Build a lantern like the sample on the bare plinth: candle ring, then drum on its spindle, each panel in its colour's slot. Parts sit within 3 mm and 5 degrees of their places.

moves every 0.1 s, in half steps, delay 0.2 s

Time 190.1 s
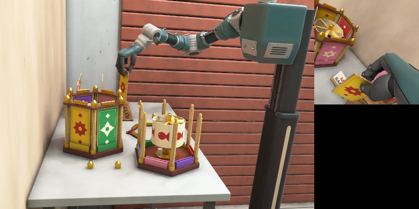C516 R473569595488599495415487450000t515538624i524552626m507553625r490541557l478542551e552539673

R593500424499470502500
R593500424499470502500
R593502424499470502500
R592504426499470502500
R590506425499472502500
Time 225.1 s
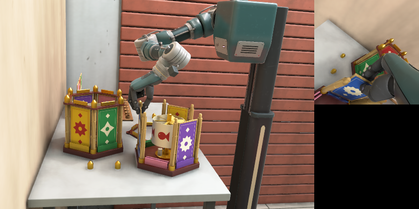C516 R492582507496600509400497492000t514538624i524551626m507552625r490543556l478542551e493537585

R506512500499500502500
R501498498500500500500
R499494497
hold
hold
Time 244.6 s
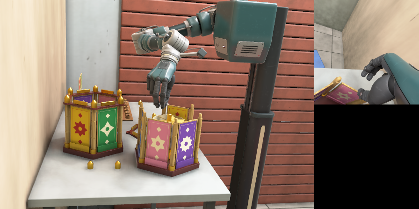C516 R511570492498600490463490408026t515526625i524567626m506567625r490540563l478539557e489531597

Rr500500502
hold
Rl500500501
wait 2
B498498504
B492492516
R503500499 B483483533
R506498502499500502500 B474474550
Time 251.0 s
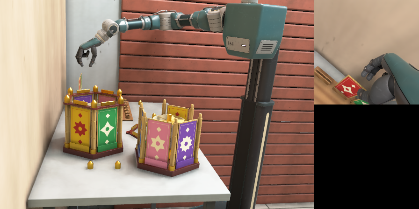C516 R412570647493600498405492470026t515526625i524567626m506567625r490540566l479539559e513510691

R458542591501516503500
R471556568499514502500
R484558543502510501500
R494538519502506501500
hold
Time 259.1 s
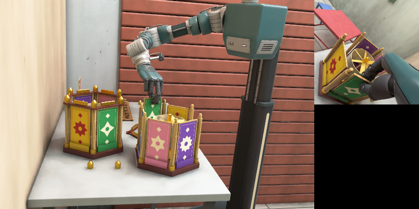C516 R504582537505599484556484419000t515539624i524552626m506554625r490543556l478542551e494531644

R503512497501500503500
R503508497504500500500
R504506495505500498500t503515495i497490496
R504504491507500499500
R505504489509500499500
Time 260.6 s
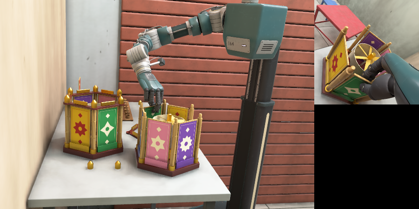C516 R505588534505600493556492418000t515538625i524553626m507554625r490543556l478542551e494532636

Rt502510497i498494498m500496499
R503500499t501502500i499499500m500499500
R503498499t500499500i500501500m500501500
Rt500499500i500501500m500502500
R503498499t500498499i501504500m500502499
R503492499t500498500i500503500m500503500
R504466500t500494500i500511500m500506500r500499502l500499501
R501438503500504500500t500489500i500514500m500511500r500498504l500498505
R489426515500512500500t500492500i499510499m500509500r500499503l500499504
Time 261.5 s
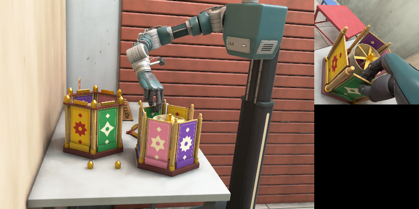C516 R505584534505600493556492418012t515533625i524560626m507560625r490542557l478541551e494532636

R475432533502520501500r500499506l501498504e492458544
R454444557502528501500l501499504e498460566
R439454574500534500500r500499505l501499504e507466586
R430468583500538500500r500500502e516474591
R430478583500540500500r500500502e522476587
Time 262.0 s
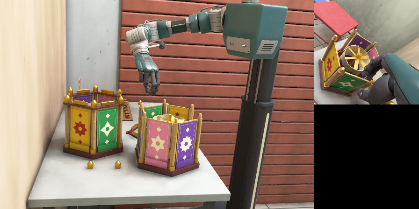C516 R493569547503600493536492407026t515526625i523568625m507567625r490540565l479539558e493522650

R434488581500540500500l500500501e526478583
R434492579500540500500
R435496577500540500500
R438498576502540501500
R440500575502538501500
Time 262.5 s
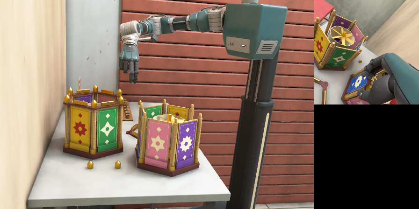C516 R475567567500600492501492400026t515526625i523568625m507567625r490540566l479539560e499517670

R439500572500538500500
R439500572500540500500
R439500572502540501500
R438498569501540503500
R439500568499540502500
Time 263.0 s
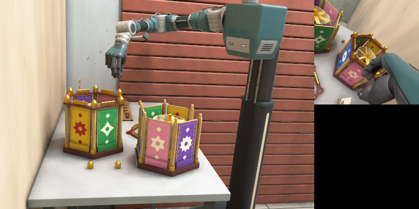C516 R459567586498600493467493406026t515526625i523568625m507567625r490540566l479539560e506513682

R439500568500540500500
R439502572500540500500e514482519
R439502572502540501500e513484516
R437502571501540503500
R437504571502540501500
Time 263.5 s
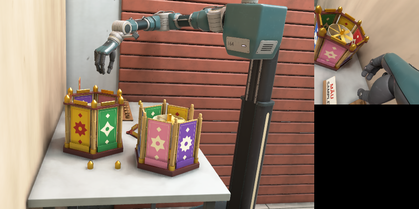C516 R442568604496600494436493423026t515526625i523568625m507567625r490540566l479539560e511510688

R437506573500540500500
R436508575500540500500
R433512576501540503500
R431516577501540503500
R430522579501540503500
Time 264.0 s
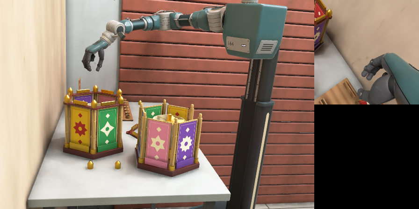C516 R424570623494600496414493450026t515526625i523568625m507567625r490540566l479539560e512510689

R432534580502538501500
R436544575502536501500
R453554556500530500500
R471556533499524502500
R489540515501514503500
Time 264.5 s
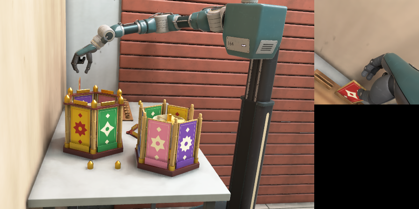C516 R408581641494600498403493479026t515526625i523568625m507567625r490540566l479539560e508514684

hold
hold
hold
hold
hold
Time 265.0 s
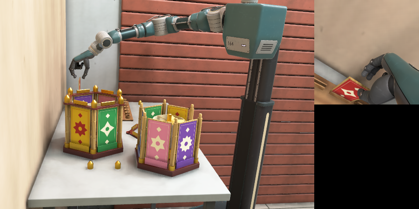C516 R407585642493600499402492483026t515526625i523568625m507567625r490540566l479539560e507517682

R503510499t500506499i500495500m500495500e494500493
R503520499
R503526499i500495500m500495500
R504526500t500503500i500495500m500495500
R504520502i500495500m500495500
R504514500t500502500i500495500m500495500
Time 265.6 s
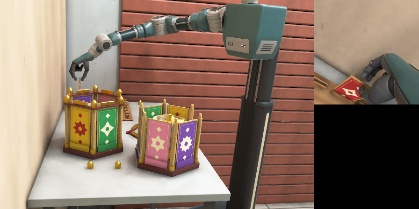C516 R406590642493600499402492483014t515532624i524562625m507561625r490540566l479539560e506518681

Rt500503500i500495500m500495500
Rt500504500i500495500m500495500
Ri500495500m500495500
Rt500504500i500495500m500495500
R503496499t499500500i500498500m500499500
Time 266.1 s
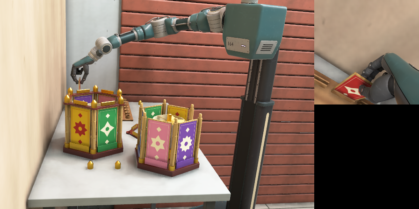C516 R406592642493600499402492483003t515536624i524554626m507554625r490540566l479539560e506518680

R503494499t500506498i499498498m499498498r500500499l500500499
R503490499t501512496i499496498m499496497r500500497l501500497
R505482498t502515495i499495498m499494497
R505464498i499494498r500500497l501501497
R505448498i498493497m499493497r500500497l501500497
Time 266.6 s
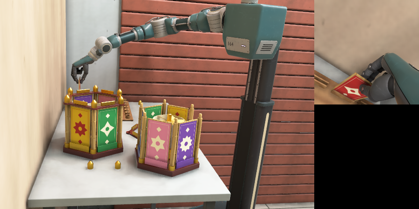C516 R406590642493600499402492483000t515538624i524553625m506553625r490540563l479539557e506518681

R513434490501498503500
R523430475501494503500r500500497l500500498
R541432454501492503500l500500498
R558442435499490502500r499500497
R570452421501488503500l500501498
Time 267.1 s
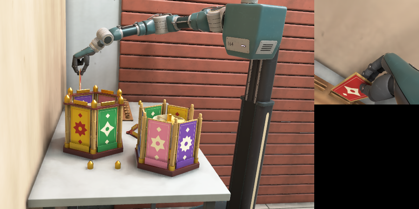C516 R410575638491600499403491479000t515538624i523552625m506552625r491540559l479539554e509513686

R577464420501488503500
R581472417501488503500r500501499
R582478419501488503500e504488506
R582486418501486503500r500501499l500501499
R584492418501486503500
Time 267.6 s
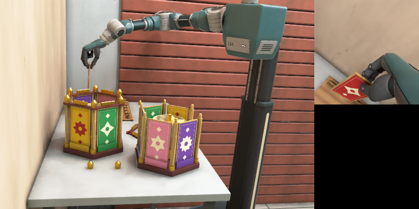C516 R427567620488599499405488471000t515538624i523552625m506552625r490541557l479540552e512510689

R586500419499486502500
R586506419499486502500t501513496r500502499l500501500
R585514421501486503500
R583520420501486503500
R583526422501488503500
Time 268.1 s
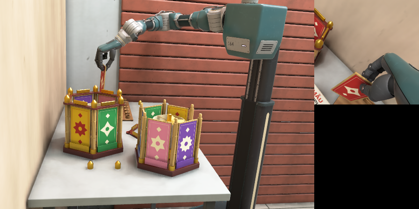C516 R450567598485599498410486458000t515538624i523552625m506552625r490543556l478542551e510512687

R583530422501488503500
R580532423501490503500e472530453
R574530427499490502500
R548518453499494502500
R520506483
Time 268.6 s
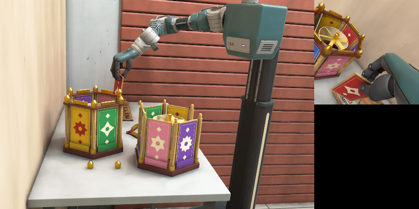C516 R468573580483599497415484450000t515538624i523552625m506552625r490543556l478542551e503520676

hold
hold
hold
hold
B498503496
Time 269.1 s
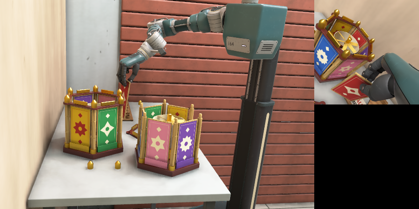C516 R472575576483598496416483449000t515538624i523552625m506552625r490543556l478542551e502521674

B492511485
B484524468
R510496498 B476536452
B470546439
B466551432
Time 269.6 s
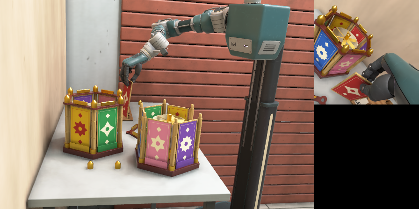C516 R479575583483599497412484456000t515538624i523552625m506552625r490543556l478542551e517521678

B466554429
B467551432
B471546439
B476537451
Rt500513495 B483526465
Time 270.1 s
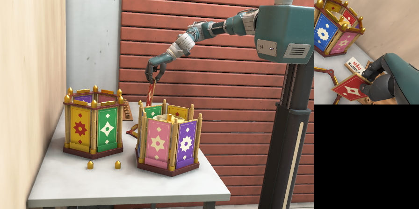C516 R508575599482598502404483479000t515538624i523552625m506552625r490543556l478542551e564521682

B491512482
hold
hold
hold
hold
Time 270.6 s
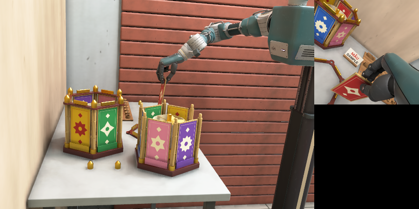C516 R512575602483598503403483484000t514538624i523552625m505552625r490543556l478542551e577521682

hold
hold
hold
hold
R505476487
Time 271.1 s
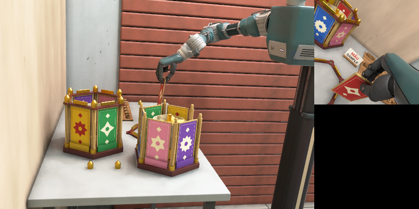C516 R512575602483598503403483484000t514538624i523552625m505552625r490543556l478542551e577521682

R512456472
R521456444
R534474425
R548498412
R560518415e454534439
